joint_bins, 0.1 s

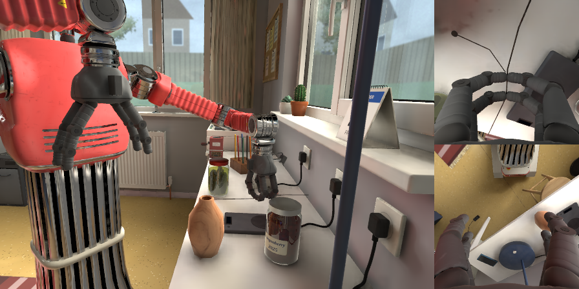R joints 105 33 -83 114 100 -98 -8, 440 -96 253, 0 0 -100, 0 100 0, 126, tips 18 -74 147, 18 74 147, -18 74 147, -18 -74 147. L joints 55 56 -53 101 -113 93 8, 511 356 35, 2 2 -100, 88 -48 1, 0, tips 18 8 130, 18 -7 130, -18 -7 130, -18 7 130. Torso joints 335. Camera 877 -310 363, -62 76 -20, 77 64 2

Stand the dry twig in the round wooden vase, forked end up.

128 128 128 128 128 128 128 255 128 128 128 128 128 128 128 128 128 128 128 128 131 128 126 140 121 133 133 0 128 128 128 128 128 128 128 128 128 128 128 128 128
